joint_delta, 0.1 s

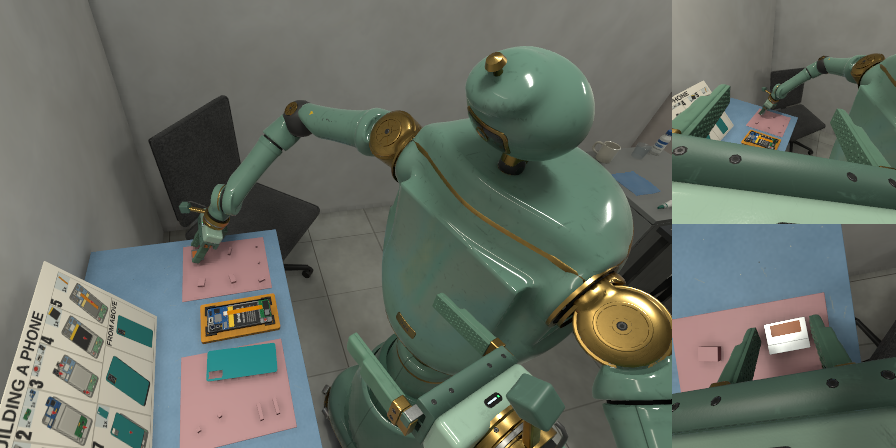R joints 46 74 -81 82 59 -28 -126, 454 -547 29, 50 -11 -86, -22 -98 0, 54. L joints 50 57 -14 128 -66 65 -52, 345 128 547, 3 -100 -10, -99 -2 -10, 110. Torso joints 383. Base. Camera 542 258 898, -41 -58 -70, -86 50 9

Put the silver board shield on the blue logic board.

R496493500490493506502499 L500500500500500500499500
